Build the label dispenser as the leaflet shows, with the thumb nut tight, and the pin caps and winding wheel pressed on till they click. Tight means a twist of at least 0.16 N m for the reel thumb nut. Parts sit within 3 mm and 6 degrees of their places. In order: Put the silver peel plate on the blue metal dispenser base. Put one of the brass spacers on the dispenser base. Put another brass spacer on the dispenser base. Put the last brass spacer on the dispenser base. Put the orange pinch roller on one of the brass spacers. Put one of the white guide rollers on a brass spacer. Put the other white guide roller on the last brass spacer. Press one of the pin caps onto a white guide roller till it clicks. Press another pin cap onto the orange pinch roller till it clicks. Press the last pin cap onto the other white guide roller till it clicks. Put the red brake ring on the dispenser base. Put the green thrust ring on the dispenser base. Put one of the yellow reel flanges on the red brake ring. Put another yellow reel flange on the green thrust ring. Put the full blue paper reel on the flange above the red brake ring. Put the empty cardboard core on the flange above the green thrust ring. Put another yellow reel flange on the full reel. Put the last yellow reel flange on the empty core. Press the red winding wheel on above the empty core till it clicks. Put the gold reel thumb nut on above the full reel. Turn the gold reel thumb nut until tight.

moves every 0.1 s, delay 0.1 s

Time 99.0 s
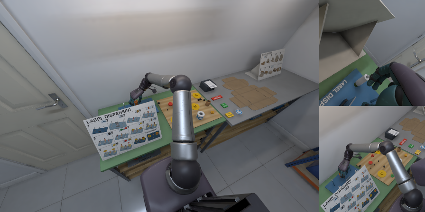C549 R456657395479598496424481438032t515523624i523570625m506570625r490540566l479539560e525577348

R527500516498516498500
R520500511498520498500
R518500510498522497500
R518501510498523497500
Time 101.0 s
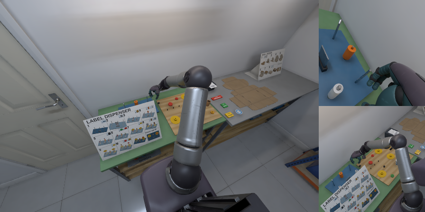C549 R490660418495600503418494557032t515523624i523570625m506570625r490540566l479539560e537559335

R517502511498522498500
R516502511498522497500
R516503510499522497500
R513504508499518497500
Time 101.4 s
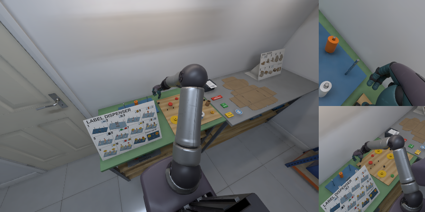C549 R495661422498600501437498577032t515523624i523570625m506570625r490540566l479539560e531557333

R511505506499514498500
R507503503500508499500
R504502501
hold
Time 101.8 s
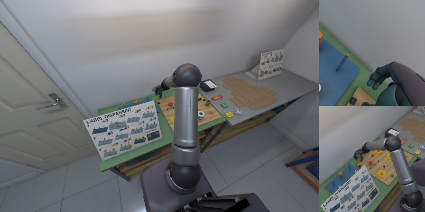C549 R499663424500600500450500586032t515523624i523570625m506570625r490540566l479539560e526556333

hold
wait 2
R500499499t500497501i500505502m500496498
Rt500486502i498517503m499484487
Rt500474501i495524501m499475469
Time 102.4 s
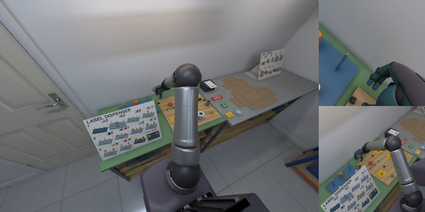C549 R499663424500600500450500587035t515521625i523574626m506568623r490540566l479539560e526556333

Rt500471498i494527497m500478460
Rt500479496i494519496m501490469
Rm501498481
hold
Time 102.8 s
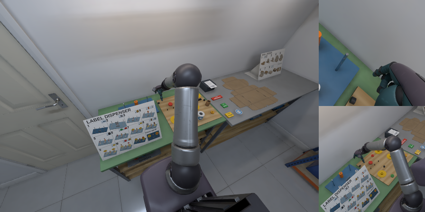C549 R499663424500600500450500587068t515491624i516604624m506543581r490540566l479539560e526556333

Rm500500496
Rt500499500
R500498499500500499500t500514502i500493502
R499493499501500497500t500517502i500489502
R498492498504500493500i500488501
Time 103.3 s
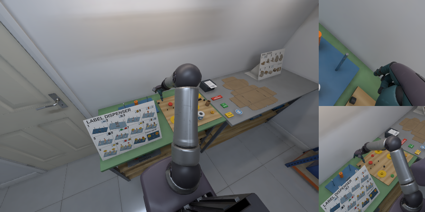C549 R499663424500600500450500587068t515490624i515604624m506543575r490540566l479539560e526556333

R497503497506500489500t500510500i500488500
R496517497508500485500t500510500i500490500
R496530497509500483500t500511500i500489500
R496533497509500484500t500510500i500489500
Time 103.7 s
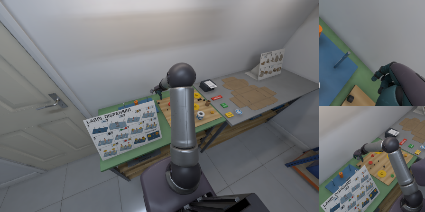C549 R499664424511599506450500587041t515509625i515588626m506543575r490540566l479539560e518555332

R497531497508500487500t500509500i500489500
R498524498506500490500t500508500i500489500
R499514498t500500499i500497499m500500499
R500507499t500500499i499498500
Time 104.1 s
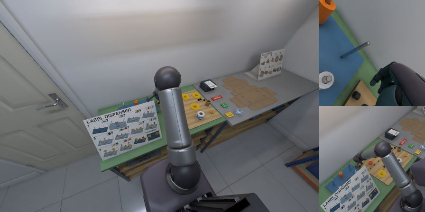C549 R498675424528595515450501587023t515520625i515574626m506543575r490540566l479539560e507560334

R501508499t500503499i500495499
R501512499t501513498i501487498m500500498r500500498l500500498
R501515499t500500501i500499500m500500499r500500499l501500500
R501515499t500501500i500499500m500501501r500500501
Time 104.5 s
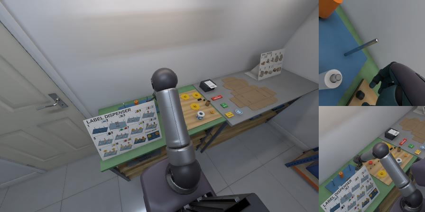C549 R498678424530594517450501587015t515525624i516567625m506543573r490540565l479539559e505562335

R501515499t499497501i499505501l500500501
R500513499
R500508500
hold
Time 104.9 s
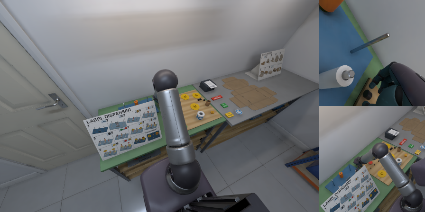C549 R498684423530594516450501587017t515525624i515569625m506544574r490540566l479539560e507565338

hold
hold
Rt500504500i500498500
Rt500506500i500495500
Rt500506500
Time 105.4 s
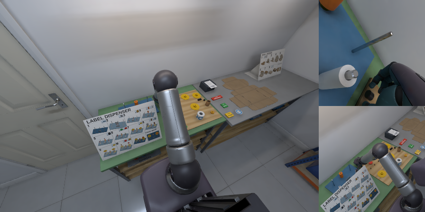C549 R498685424530594517450501587016t515525624i515569625m506544574r490540566l478539560e507565338

Rt500505500i500495500
Rt500504500i500495500
Rt500504500i500495500
Rt500505500i500497500
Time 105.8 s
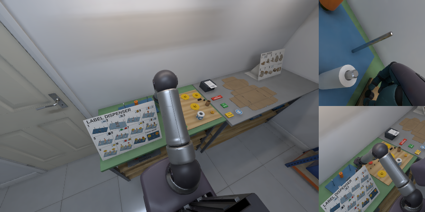C549 R498685424530594517450501587007t515532625i515563626m506544574r490540566l478539560e507565338

Rt500503499i500496499r500500499
R501499499t501504498i501495498m500500497r500500497l501500498
R502490500500500501500t501506498i501493498
R503478500499500503500m500500497r500500497l501500497
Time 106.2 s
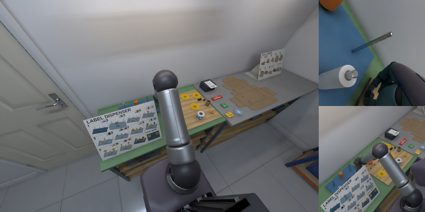C549 R498685424530594517450501587005t515533625i515562626m506544574r490540565l479539559e507565338

R506474502496500508500m500500497r500501498
R508479503493501514500
R512487505491501518500t500506499m500500498r500501498l500501499
R512492505490502520500e556507509
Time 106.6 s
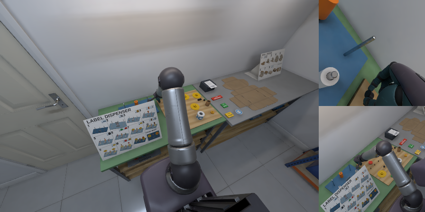C549 R499678424522597513450500587005t515533624i515561625m506544570r490541562l479539556e515561337

R513496506490502521500e551512509
R512498505489502521500e546516510
R512500505489501521500e543520510
R512500505490501521500e539523509
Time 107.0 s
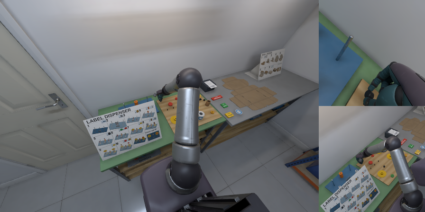C549 R502676426498600500453499588005t515533625i515561625m506544569r490541561l479540555e532564340

R512501505490502521500e535526510
R512502505490502521500
R512503505490502521500
R512504504490502521500
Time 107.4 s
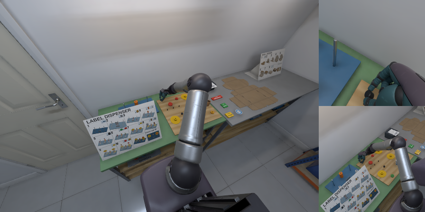C549 R505677427474596487454499589005t515533625i515561625m506544569r490541561l479540555e545573343

R511505504489502520500
R511506504489502520500
R509508504491502518500
R508509502493502515500
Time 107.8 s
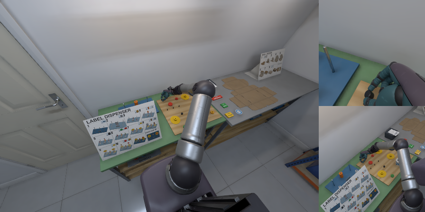C549 R508678429451584476457500590005t515533625i515561625m506544569r490541561l479540555e553584346

R504510501496501510500
R502511500
R501511499
R500510499
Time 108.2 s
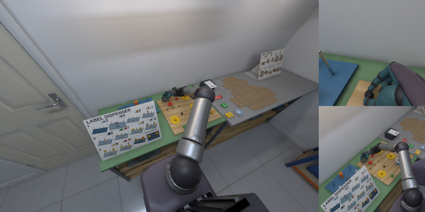C549 R510682429439574472458500591005t515533625i515561625m506544569r490541561l479540555e557594348

R500508499
R501504499
R501502500
R502501500
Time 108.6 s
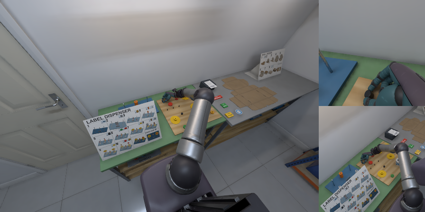C549 R510685430439574472458500591005t515533625i515561625m506544569r490541561l479540555e558596349

hold
hold
hold
Rt500504499i500497499
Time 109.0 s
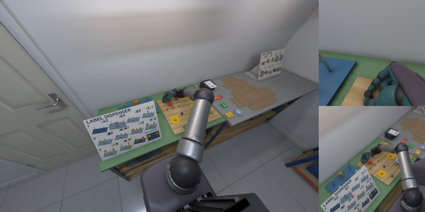C549 R510685430439574472458500591005t515533625i515561625m506544569r490541561l479540555e558597349

Rt500501500i500499500
Rt500498500i500502500
Rt500496500i500503500
Rt500492500i500507500m500500501r500500501
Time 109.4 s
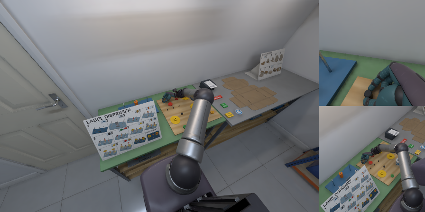C549 R510685430439574472458500591006t515532625i515562626m506544569r490541561l479540555e558597349

Rt500492500i499508500m500500502r500500502l500500502
Rt500495500i499504500r500499503l500499503
R500499499i500501500m500500502r500499503
Rm500500502r500500502
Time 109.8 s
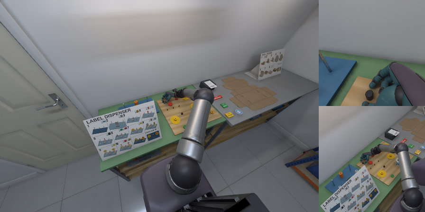C549 R510685430439574472458500591018t515524625i515570626m506544571r490541563l479540557e558597349

Rt500501500m500500502r500500502l500500501
R500496499m500500502
R500488499
R500478499m500500501
R499470499
